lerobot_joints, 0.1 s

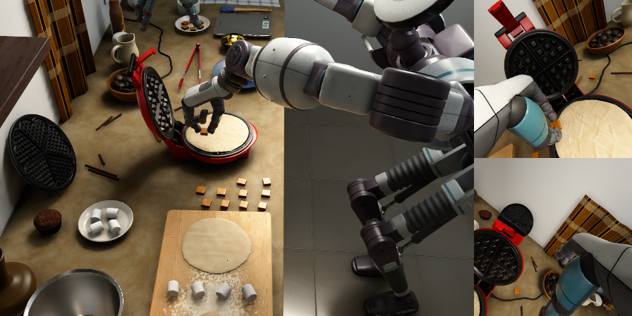R joints 144 35 -73 94 75 -97 55, 798 -95 313, 0 0 -100, 100 0 0, 119, tips 21 -14 152, 30 130 154, 6 130 155. L joints -7 138 51 118 82 -54 70, 724 121 118, 0 0 -100, -99 13 0, 5, tips 21 -39 153, 24 -75 155, 9 -54 87. Torso joints 290. Camera 727 1212 999, -6 -74 -67, -100 9 0
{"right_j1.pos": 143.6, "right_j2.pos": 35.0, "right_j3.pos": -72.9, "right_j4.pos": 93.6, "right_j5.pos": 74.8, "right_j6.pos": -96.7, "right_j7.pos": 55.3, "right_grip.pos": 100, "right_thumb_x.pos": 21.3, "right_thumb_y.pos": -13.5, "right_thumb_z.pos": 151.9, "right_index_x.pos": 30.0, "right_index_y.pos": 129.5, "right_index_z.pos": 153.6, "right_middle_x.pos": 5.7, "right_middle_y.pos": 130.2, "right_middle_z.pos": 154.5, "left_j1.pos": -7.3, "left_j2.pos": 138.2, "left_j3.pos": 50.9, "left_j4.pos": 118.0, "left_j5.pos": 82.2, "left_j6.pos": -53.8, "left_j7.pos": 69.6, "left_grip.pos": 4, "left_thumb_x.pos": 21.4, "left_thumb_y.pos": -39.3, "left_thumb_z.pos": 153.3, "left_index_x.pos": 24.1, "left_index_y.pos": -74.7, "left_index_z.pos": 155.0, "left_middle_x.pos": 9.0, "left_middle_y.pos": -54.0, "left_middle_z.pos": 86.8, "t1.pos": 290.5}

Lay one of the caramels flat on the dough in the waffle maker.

{"right_j1.pos": 143.5, "right_j2.pos": 35.1, "right_j3.pos": -72.9, "right_j4.pos": 93.6, "right_j5.pos": 74.8, "right_j6.pos": -96.6, "right_j7.pos": 55.3, "right_grip.pos": 100, "right_thumb_x.pos": 21.2, "right_thumb_y.pos": -13.5, "right_thumb_z.pos": 151.9, "right_index_x.pos": 30.0, "right_index_y.pos": 129.5, "right_index_z.pos": 153.6, "right_middle_x.pos": 5.7, "right_middle_y.pos": 130.2, "right_middle_z.pos": 154.5, "left_j1.pos": -12.8, "left_j2.pos": 141.1, "left_j3.pos": 58.6, "left_j4.pos": 118.3, "left_j5.pos": 79.4, "left_j6.pos": -60.6, "left_j7.pos": 77.2, "left_grip.pos": 0, "left_thumb_x.pos": 21.8, "left_thumb_y.pos": -43.1, "left_thumb_z.pos": 152.5, "left_index_x.pos": 24.8, "left_index_y.pos": -71.0, "left_index_z.pos": 153.6, "left_middle_x.pos": 8.9, "left_middle_y.pos": -54.3, "left_middle_z.pos": 87.3, "t1.pos": 291.2}
